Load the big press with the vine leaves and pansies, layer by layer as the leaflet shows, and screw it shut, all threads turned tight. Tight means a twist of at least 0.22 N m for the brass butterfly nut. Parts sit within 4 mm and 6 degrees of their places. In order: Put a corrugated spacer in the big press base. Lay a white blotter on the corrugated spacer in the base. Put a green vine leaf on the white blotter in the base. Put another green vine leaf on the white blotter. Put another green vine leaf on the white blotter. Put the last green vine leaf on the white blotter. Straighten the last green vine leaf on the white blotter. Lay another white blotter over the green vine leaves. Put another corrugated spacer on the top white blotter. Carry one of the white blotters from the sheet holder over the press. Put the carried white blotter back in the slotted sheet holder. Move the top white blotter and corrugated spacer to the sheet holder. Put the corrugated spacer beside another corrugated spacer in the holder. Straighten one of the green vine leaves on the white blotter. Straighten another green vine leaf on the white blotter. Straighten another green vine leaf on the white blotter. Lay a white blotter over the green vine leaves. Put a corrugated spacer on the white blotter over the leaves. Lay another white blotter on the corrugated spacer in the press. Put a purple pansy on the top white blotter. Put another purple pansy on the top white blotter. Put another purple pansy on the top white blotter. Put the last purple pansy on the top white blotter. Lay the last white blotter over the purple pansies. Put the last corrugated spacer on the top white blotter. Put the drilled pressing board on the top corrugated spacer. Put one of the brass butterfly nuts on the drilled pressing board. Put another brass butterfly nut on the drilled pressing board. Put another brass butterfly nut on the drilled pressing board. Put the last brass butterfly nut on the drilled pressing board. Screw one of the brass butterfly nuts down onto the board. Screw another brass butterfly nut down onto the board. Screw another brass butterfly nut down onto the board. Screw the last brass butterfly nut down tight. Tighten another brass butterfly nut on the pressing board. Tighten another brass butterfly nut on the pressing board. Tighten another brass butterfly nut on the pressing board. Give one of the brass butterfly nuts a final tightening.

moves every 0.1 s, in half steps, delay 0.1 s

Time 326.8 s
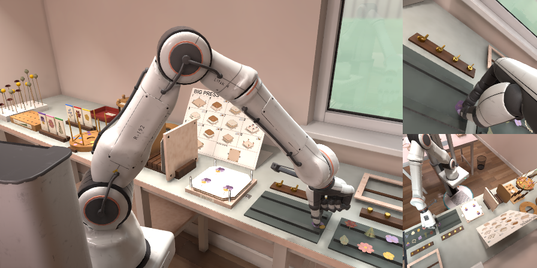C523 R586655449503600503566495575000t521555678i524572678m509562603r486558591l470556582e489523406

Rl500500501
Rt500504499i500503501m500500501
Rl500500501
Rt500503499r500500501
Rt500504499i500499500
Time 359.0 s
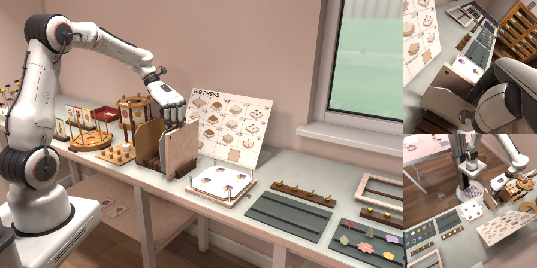C523 R469617545500600500582500443003t522548677i522583678m509562605r486557594l470556585e397518471

Rt500505500i501496500
Rt500505500i500496500
Rt500505500
Rt500505500i500496500
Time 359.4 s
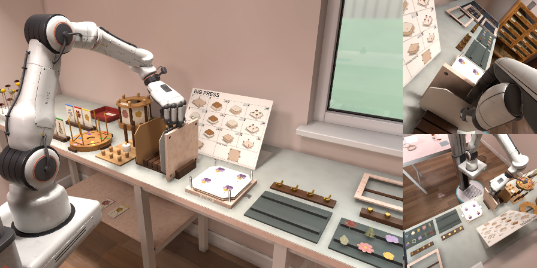C523 R469617545500600500582500443000t521554677i523580678m509562605r486557594l470556585e397518471

Rt500504500i500496500
Rt501503499i501496499m500500499r500500499l500500499
Rt501508497i502492497m500500496r500500496l500500497
Rt501512495i502488495m500499495l501500496
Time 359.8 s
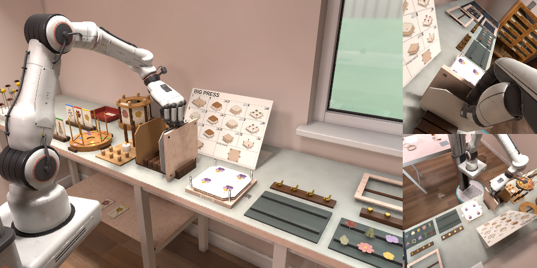C523 R469617545500600500582500443000t521557677i523577679m509562605r486557594l470556585e397518471

R500488497m500500495r500500496l501501496
R503468494t501512496i502488496m500500495r500500496l501501496
R506446495m500500496r500500496
R506434495m500500496r500501496l500501497
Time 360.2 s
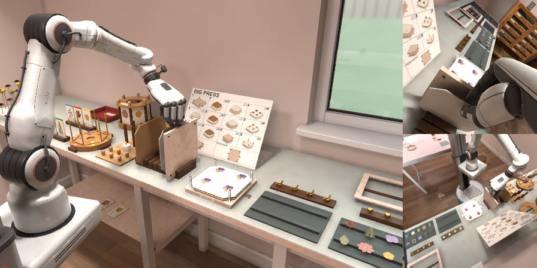C523 R469614545500600500582500443000t522558676i523576678m509562599r486557589l470556580e397517470

R503418494m500500496r500501496l500501497
R502396496t501512496m500500496r500501496l500501497
R500376497m500500496r499501496l500501497
R500370500m500501496r499501497l500501497
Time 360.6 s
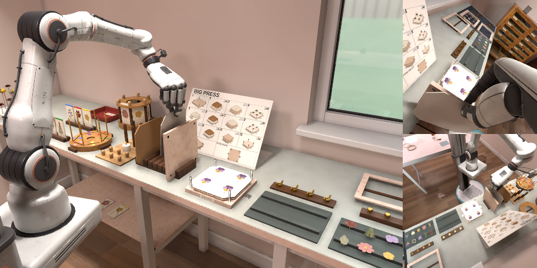C523 R470596544500600500582500443000t521558676i524576678m509562594r486558584l470558576e395516466

R501366499
R503368494501502501500m500502498r500502498l500501498
R522400474511514503500
R554452438529532508500
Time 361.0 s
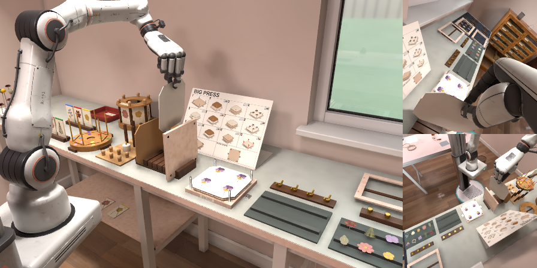C523 R470567544500600501582501442000t521558676i524576678m509563590r486559580l469559573e395515465

R581500408544544511500
R587524397549550511500
R583534398551552510500
R581538399551554510500
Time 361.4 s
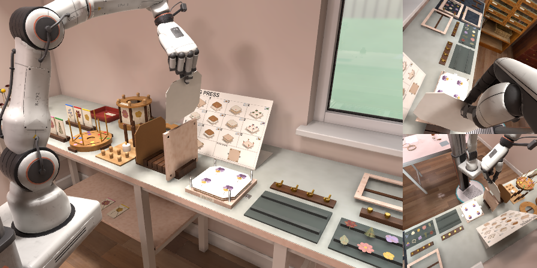C523 R485564529497596529561525425000t521558676i524576678m509564590r486560580l469559572e396513455

R575542402548552510500
R561550410548552510500
R541566418548552510500
R522582424548554510500
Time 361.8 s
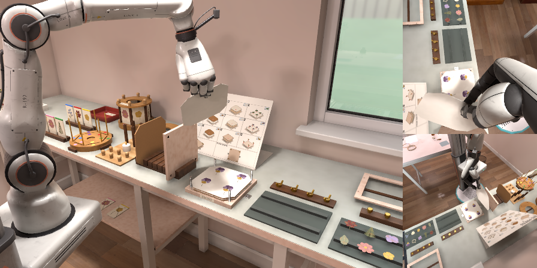C523 R502572511506578562528559424000t521558676i524576678m509564590r486560580l469559572e393511444

R502598435548554510500
R483612444546552511500
R472616452545550510500
R469614458542546510500t502512496m500500499r499501499
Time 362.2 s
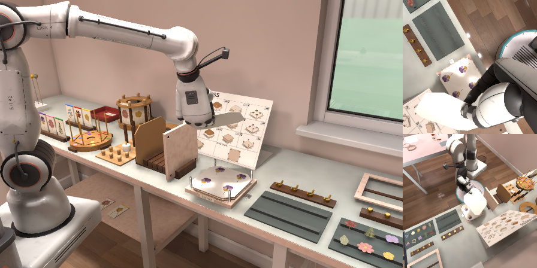C523 R506588499525555579499582443000t521558676i524576678m509564590r486560580l469559572e385510439

R470610462536542510500
R476614468531536509500
R484612477522526506500
R491610487513514505500
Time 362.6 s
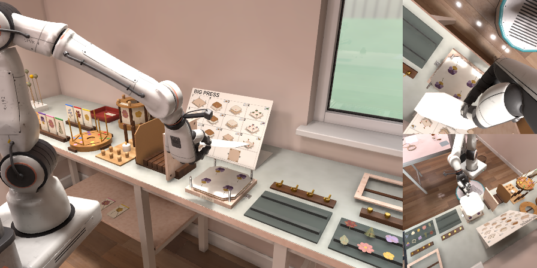C523 R502614490550531581478595478000t522558676i524576678m509564589r485561579l469560572e383510438

R495594494503506503500
R494574497
R494546500
R496522501
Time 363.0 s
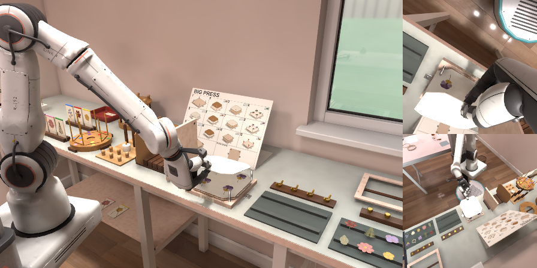C523 R501634488555527579475596485000t522558676i524576678m509564589r485561579l469560572e396511439

hold
hold
hold
hold
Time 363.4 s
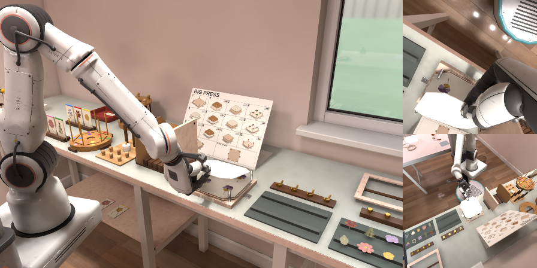C523 R501636488555528579474595484000t522558676i524576678m509564589r485561579l469560572e398511439

hold
hold
Rt503512496
hold
hold
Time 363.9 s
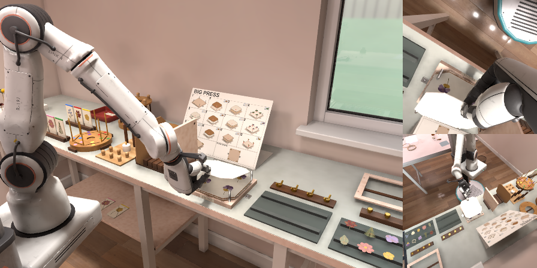C523 R501636488555528579474595484000t522558676i524576678m509564589r485561579l469560572e398511439

R510514507500500503500
R518526513498498507500
R517530515
R507526507
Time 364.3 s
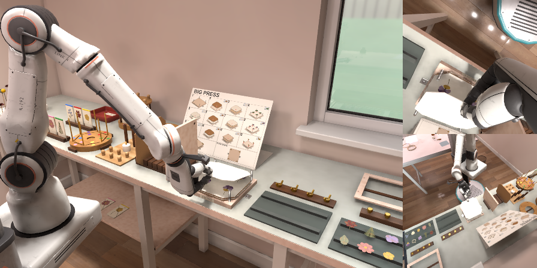C523 R503640489554530579472595484000t522558676i524576678m509564589r485561579l469560572e403513440

R500526500500500500500
R496526496
R496528493
R495526494
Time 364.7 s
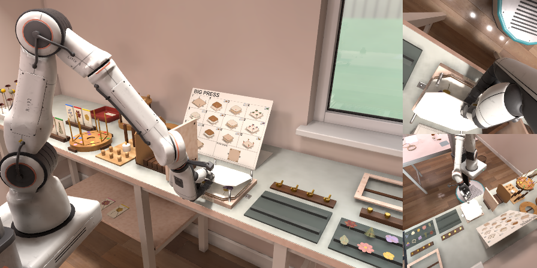C523 R503646490553530579471594483000t522558676i524576678m509564589r485561579l469560572e409514441

R496516496
hold
hold
hold
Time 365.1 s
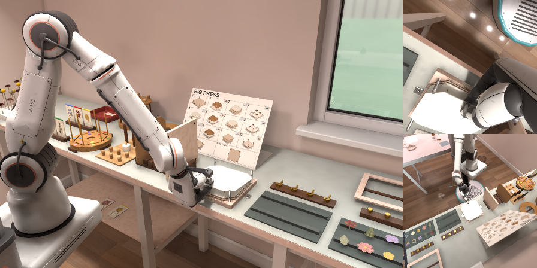C523 R503650489553530579471594483000t522558676i524576678m509564589r485561579l469560572e412515441

hold
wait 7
R497500497t503508498i501491497
R495500494t501502499i500498499
R488498487t500499500i500501500
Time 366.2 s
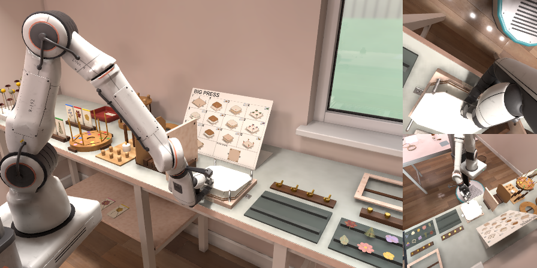C523 R503650489553530579471594483000t522558676i524576678m509564589r485561579l469560572e412515440

R484498480t500499500i500501500
R480494475500498500500t500499500i500502500
R482486478500492500500t500498500i500503500
R490464490500476500500t500494500i499506500m500500503r500499502l500499502
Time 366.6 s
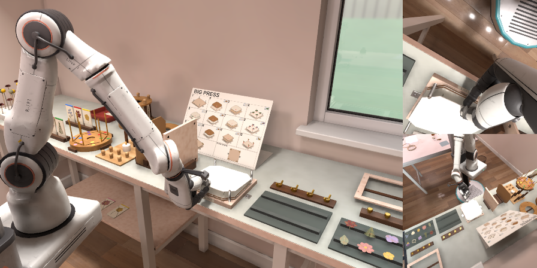C523 R499649484552530580471594483000t522556677i524578678m509564589r485561579l469560572e409514439

R497442503499462501500t500494500m500498507r500498506l501498505
R502422514497450503500t500495500m500496508r500498505l502496506
R501410521496440504500i499502500m500500507r500498509l501499506
R495396538490428504500m500501506r500500506l500499503
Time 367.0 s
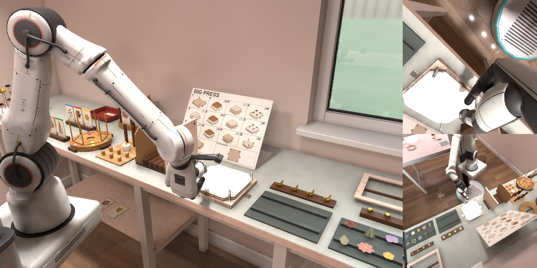C523 R497636486526532591476593474001t522550677i523584678m509561596r486559585l469556577e406513438

R488388558484422504500m500501506r500500505l500500502
R478392581477420502500m500500503r500500503l501500502
R467400597472422502500m500500503r500500503l501500502
R458410610468426498500m500500503l501500502
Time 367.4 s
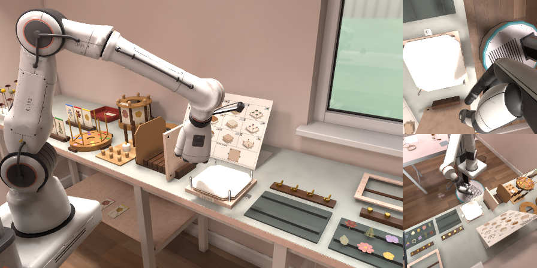C523 R491614499475547585495587451002t522549677i522584678m509562602r486558591l469556581e408514441

R451420617463430493500r500499502l500500502
R440438617462440486500l500500502
R431454617462448480500
R424474612465454475500l501499502
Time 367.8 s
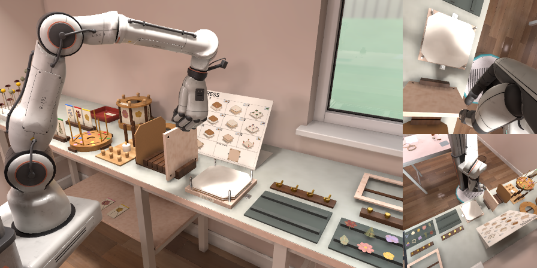C523 R478600521447570548529568432002t522549677i522584678m509562605r486557594l469556583e410516454

R420488608468458469500
R416500603471464464500
R413506601474470458500
R411508598479474454500
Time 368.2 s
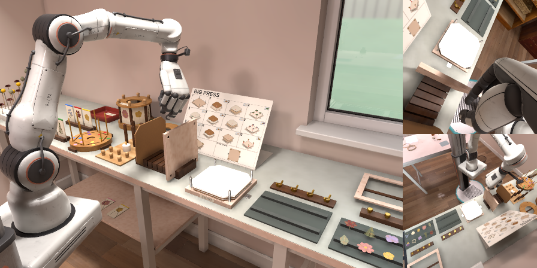C523 R461599542459590513563539432002t522549677i522584678m509562605r486557594l470555585e404518466

R411512592486478453500
R418512582493484454500
R436508563498488463500
R458506543501492475500
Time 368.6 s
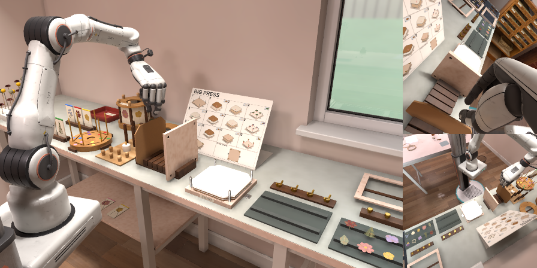C523 R446601559488599500579509440002t522549677i522584678m509562605r486557594l470555585e393520476

R481502518
R496500504501500499500
hold
R502500496501500501500
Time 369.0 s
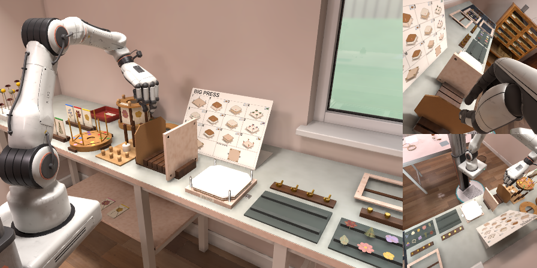C523 R441602565501600499582499442003t522549677i522584678m509562605r486557594l470555585e390521479

hold
hold
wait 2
R502498496
R503498494
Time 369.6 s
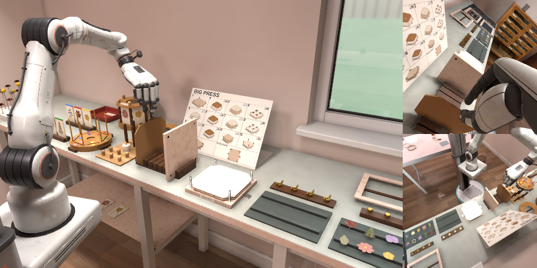C523 R441602565500600500582500442003t522549677i522584678m509562605r486557594l470555585e390521479

hold
hold
hold
R504518493
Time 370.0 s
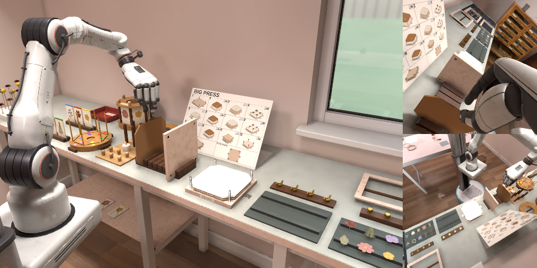C523 R441602564500600500582500442003t522549677i522584678m509562605r486557594l470555585e390520479

R509538489
R509546489
R504542493
R502538496
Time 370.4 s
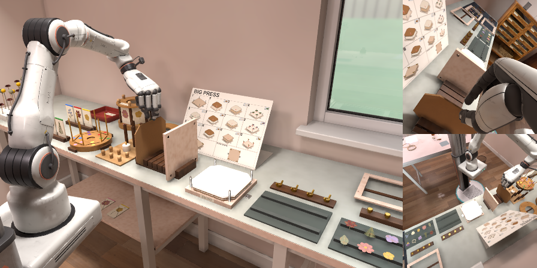C523 R443610563500600500582500442003t522549677i522584678m509562605r486557594l470555585e390521479

R499534499
R497518497
R500504497
hold
